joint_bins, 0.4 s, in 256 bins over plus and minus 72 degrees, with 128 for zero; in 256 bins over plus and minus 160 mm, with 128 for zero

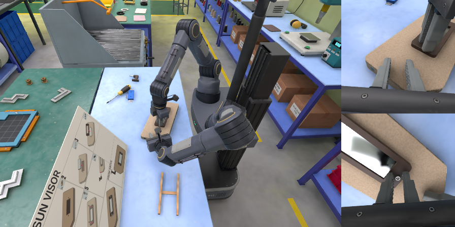R joints -46 50 -2 91 -16 54 31, 386 110 45, 0 0 -100, -41 91 0, 14. L joints 56 39 31 114 39 46 43, 420 183 36, 25 -87 -42, -96 -28 0, 24. Torso joints 454. Camera 415 802 787, -9 -71 -70, -100 9 4

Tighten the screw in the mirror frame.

142 129 148 128 110 133 56 33 128 128 128 128 128 128 128 55 128
